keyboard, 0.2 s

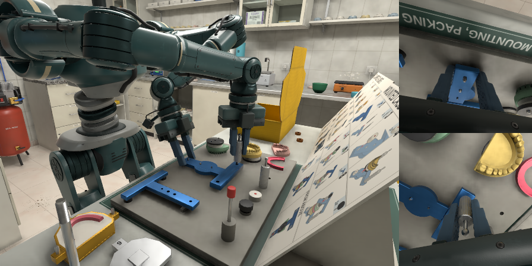R 110 242 552, 0 100 1, 98 0 20, 19. L -31 284 580, 35 91 -23, 55 0 84, 36. Base. Camera 317, 1 33 94, 100 -2 0

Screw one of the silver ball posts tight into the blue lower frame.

R> a1 f7 x6 L> x6
